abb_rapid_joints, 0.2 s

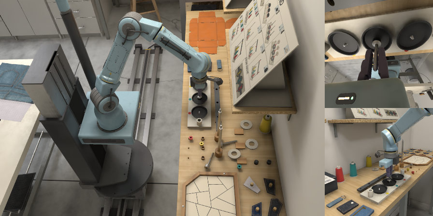R joints -36 27 -43 105 4 66 140, 527 33 73, 0 0 -100, 9 -100 0, 14. Torso joints 405. Base. Camera 535 -960 1169, -13 63 -77, 99 8 -10
MoveAbsJ [-36.1,27.1,-43.3,105.3,4.2,65.8,140.4], vmax, fine, tool0;
g_MoveTo 13.7;
Set_torso [405.4];
Set_base [0.0,0.0,0.0];

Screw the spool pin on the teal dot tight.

MoveAbsJ [-30.5,25.5,-35.3,104.7,0.3,64.6,117.5], vmax, fine, tool0;
Set_base [0.0,0.1,0.0];
